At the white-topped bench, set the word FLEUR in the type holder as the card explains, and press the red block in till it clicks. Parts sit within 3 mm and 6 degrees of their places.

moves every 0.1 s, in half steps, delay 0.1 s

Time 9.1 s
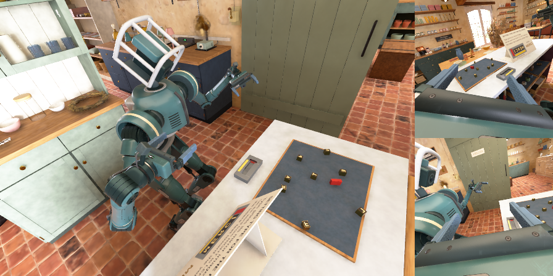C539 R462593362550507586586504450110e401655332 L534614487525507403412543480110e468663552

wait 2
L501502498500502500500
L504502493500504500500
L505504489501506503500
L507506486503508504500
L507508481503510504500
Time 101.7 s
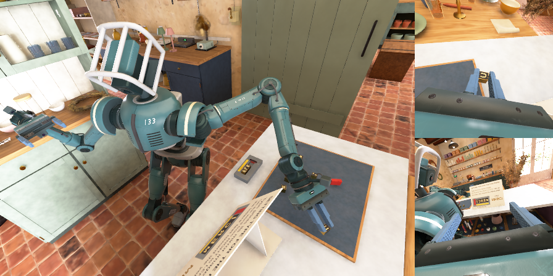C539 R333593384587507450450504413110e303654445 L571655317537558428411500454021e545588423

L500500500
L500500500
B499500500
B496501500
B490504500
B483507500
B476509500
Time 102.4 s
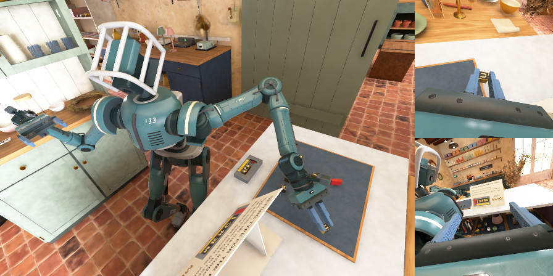C539 R335594386587507450450504413110e306655448 L573655319537559428411500454021e548588426

B470511500
B463513500
B457516500
B452518500
B448520500
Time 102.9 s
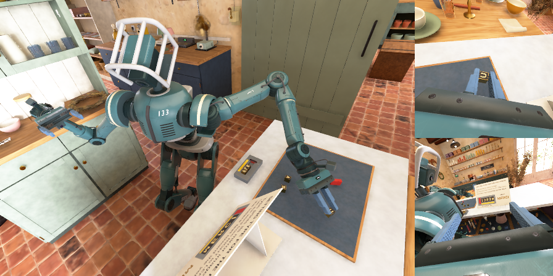C539 R347594403587507450450504413110e319655465 L585655335537559428411500454021e561588443

B443521500
B439522500
B437523500
B435525500
B433525500
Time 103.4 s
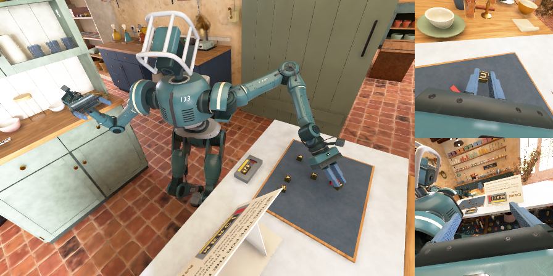C539 R368593429587507450450504413110e341655493 L606655362537558428411500454021e582588471

B432525500
B432525500
B432525500
B433525500
B436524500
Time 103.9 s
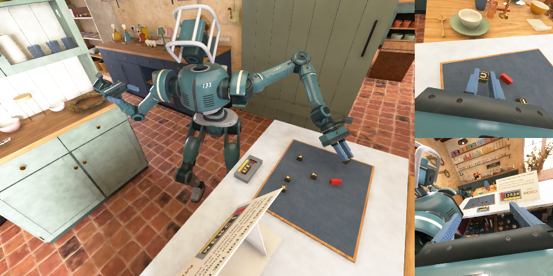C539 R392593460587507450450504413110e364655524 L630655393537559428411500454021e606588502

B439523500
B443521500
B447520500
B451518500
B456516500
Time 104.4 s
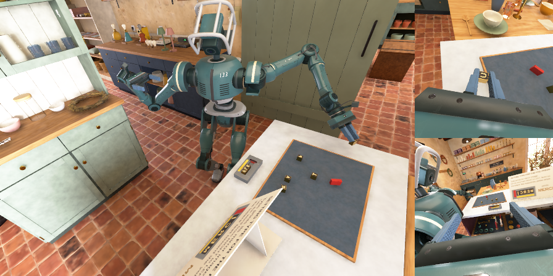C539 R413593487587507450450504413110e384655549 L650655419537558428411500454021e626588527

B462514500
B468512500
B475510500
B482507500
B489504500
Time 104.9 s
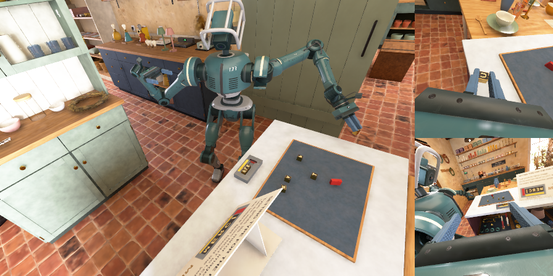C539 R424593502587507450450504413110e395655562 L662655434537558428411500454021e637588541

hold
hold
hold
hold
hold
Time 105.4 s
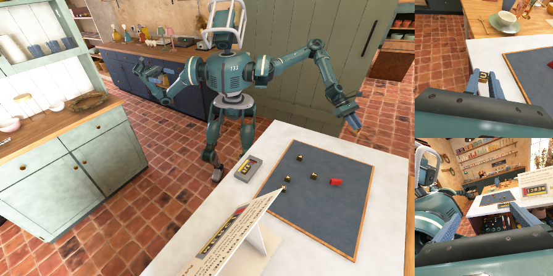C539 R425593503587507450450504413110e395655563 L663655436537559428411500454021e637588541

hold
hold
L492500494500502500500
L483500485500504500500
L469500473500508500500
L454500462500514500500
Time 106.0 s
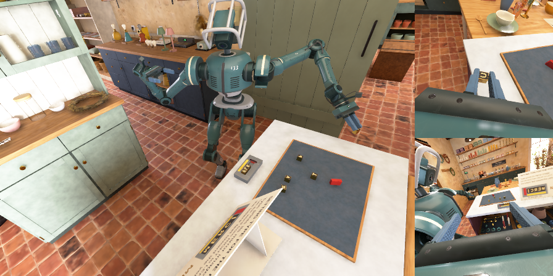C539 R425593503587507450450504413110e395655563 L660655433535559427410500457021e638589539

L436502448500518500500
L421502438500522500500
L412502434500524500500
L405502435500526500500
L402502437497526501500
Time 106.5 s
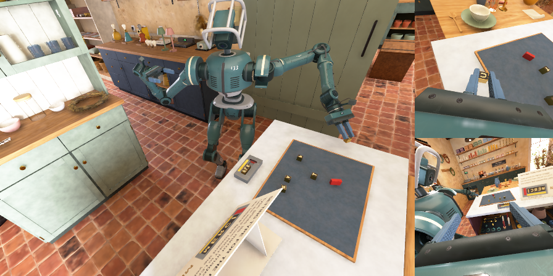C539 R425593503587507450450504413110e395655563 L639656417519559422403500476021e641592527

L399502443497526501500
L394500447500526500500
L392500453500526500500
L390502461500526500500
L389502467500526500500
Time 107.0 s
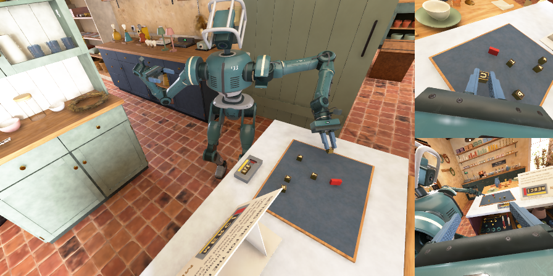C539 R425593503587507450450504413110e395655563 L611656403500558419400500500021e642599511

L387502471500526500500
L386500474499526502500
L386502483499526502500
L385502489500526500500
L383500493500526500500
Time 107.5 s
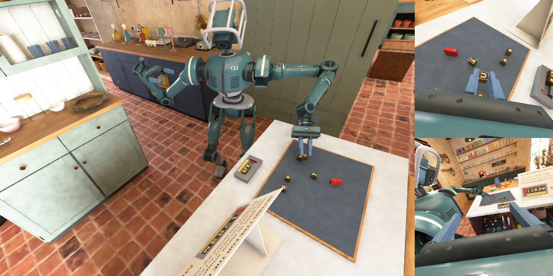C539 R425593503587507450450504413110e395655563 L580657397481559421403500524021e639607495

L382500499500526500500
L383500506499526502500
L385500512499528502500
L386502517500528500500
L391502521500526500500
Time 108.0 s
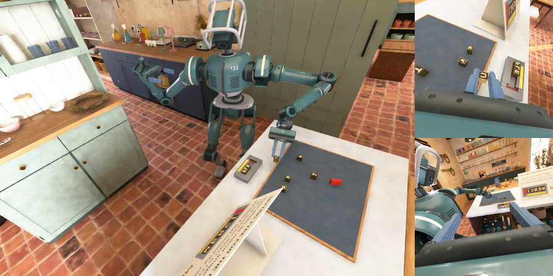C539 R425593503587507450450504413110e395655563 L549657398462559429412500547021e631615479

L402504522499522502500
L416508521500518500500
L436518513500514500500
L454524506500510500500
L475524501500506500500e487510487
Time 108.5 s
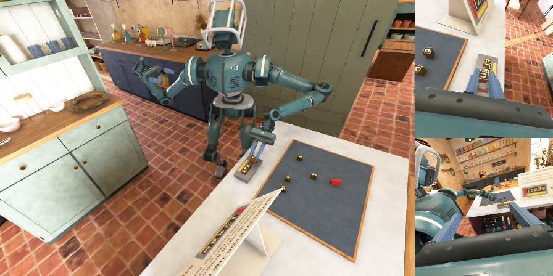C539 R425593503587507450450504413110e395655563 L528661402451559435420500560021e623622470

L487516498e491504491
Le497500496
L500502500
hold
hold
L500500500
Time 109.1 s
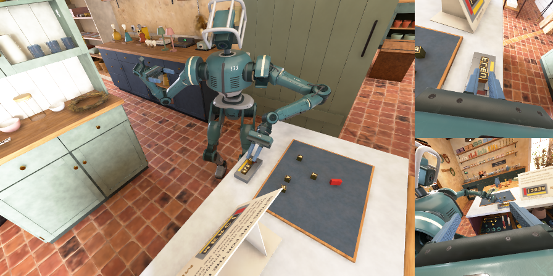C539 R425593503587507450450504413110e395655563 L527663402451559436421500561021e622622468

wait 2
L498502499
L499506497
L497510496
L497510496
L497510496
L499508497
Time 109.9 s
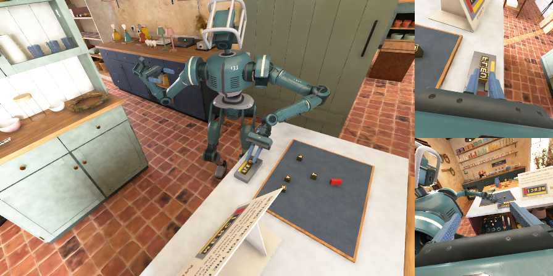C539 R425593503587507450450504413110e395655563 L526665401451559436421500561021e621624468

L498508499
L498510499
L497510496
L497508496
L498508499
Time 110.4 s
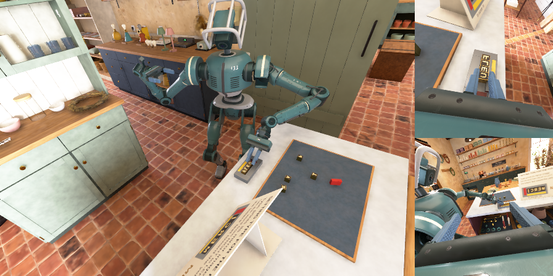C539 R425593503587507450450504413110e395655563 L526668401451559436421500561021e620625467

L498508499
hold
L498500499
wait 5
L497500496500502500512
hold
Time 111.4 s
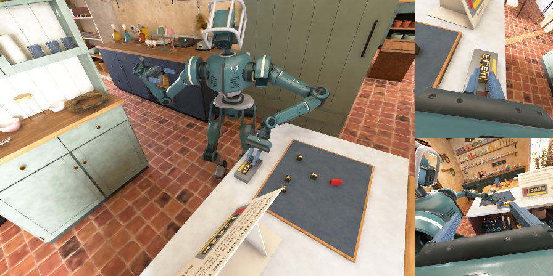C539 R425593503587507450450504413110e395655563 L526668400450559436421500561025e620625467

hold
hold
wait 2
L500494500
L502484501500500500504
L506470501500502500500
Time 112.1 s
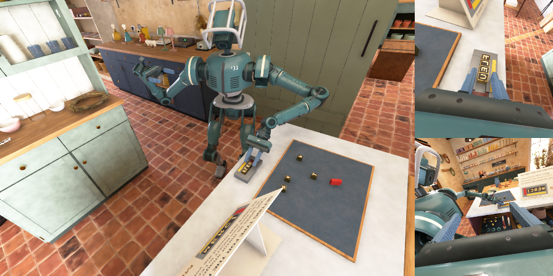C539 R425593503587507450450504413110e395655563 L525668400450559436421500562034e620625467

L513460500500508500500
L533456501500518500500
L552460504501528498500
L559468503501532498500
L555478501500530500500
